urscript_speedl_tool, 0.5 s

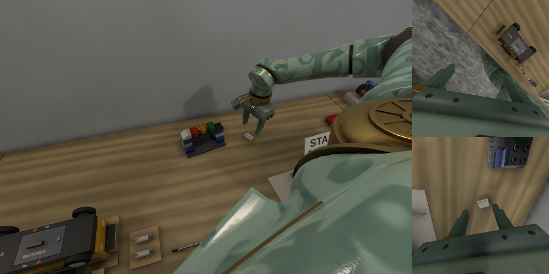R 167 512 481, 0 100 0, -61 0 79, 54. L -488 173 -118, 0 100 0, 71 0 71, 110. Base. Head -45 50. Camera 600, 0 77 64, 100 0 0

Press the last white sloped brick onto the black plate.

speedl(in_tool([-0.015, -0.007, 0.036, 0.00, 0.00, -0.14]), a=5) # right
rq_move(131) # right
speedl(in_tool([0.000, 0.000, 0.000, 0.00, 0.00, 0.00]), a=5) # left
rq_move(0) # left
set_base([0.000, 0.000, 0.000])
set_head([0.00, 0.00])
